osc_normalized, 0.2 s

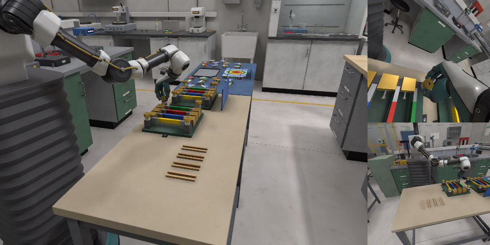R 528 -312 933, 0 0 -100, 12 99 0, 23, tips 15 30 124, 21 68 125, 4 68 125, -12 64 122, -27 65 110. Base. Camera -470 -1043 1381, 77 47 -43, 52 -86 -1

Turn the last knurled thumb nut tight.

[0.001, 0.000, -0.006, -0.007, -0.010, -0.421, 0.82, 0.000, 0.000, 0.000, 0.001, -0.009, 0.000, -0.002, -0.018, 0.000, 0.000, -0.012, 0.000, 0.000, -0.012, 0.000, 0.000, 0.000, 0.000]
